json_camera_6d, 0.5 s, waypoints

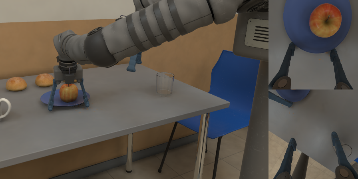R 2 -99 1229, -16 93 33, 19 -30 94, 124. L -252 60 1181, -8 87 48, 94 -9 32, 124. Camera 479, 4 -94 -33
{"right": {"position": [0.002, -0.099, 1.229], "rotation": [-0.969, -0.214, 0.128, 0.189, -0.297, 0.936], "gripper": 0.124}, "left": {"position": [-0.252, 0.060, 1.181], "rotation": [-0.321, -0.481, 0.816, 0.943, -0.087, 0.321], "gripper": 0.124}}

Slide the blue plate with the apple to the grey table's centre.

{"right": {"position": [0.002, -0.099, 1.229], "rotation": [-0.968, -0.214, 0.128, 0.189, -0.296, 0.936], "gripper": 0.124}, "left": {"position": [-0.257, 0.043, 1.226], "rotation": [-0.318, -0.487, 0.814, 0.943, -0.078, 0.323], "gripper": 0.124}}
